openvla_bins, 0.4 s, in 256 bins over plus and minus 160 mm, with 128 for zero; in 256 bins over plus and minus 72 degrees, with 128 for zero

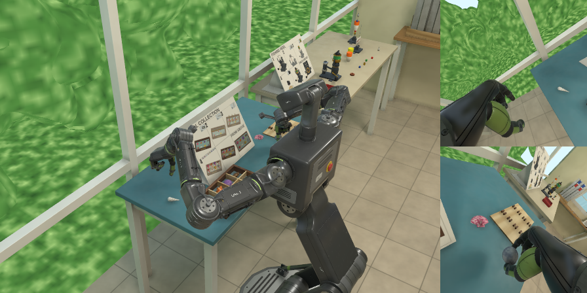R 316 -51 2380, 0 82 57, 28 -55 79, 21, tips 15 22 124, 15 71 125, 6 45 64, -10 42 57, -22 41 52. L -217 93 1724, 1 82 58, 88 27 -40, 30, tips 15 -16 124, 15 -78 125, 6 -44 74, -10 -40 66, -21 -39 60. Base. Camera 1398, 0 -82 -57

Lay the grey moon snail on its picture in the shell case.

102 148 86 128 170 157 15 128 128 128 128 128 128 128 128 128 128 128 128 128 128 128 127 128 128 128 128 128 78 128 128 128 128 128 128 128 128 128 128 128 128 128 128 128 128 128 128
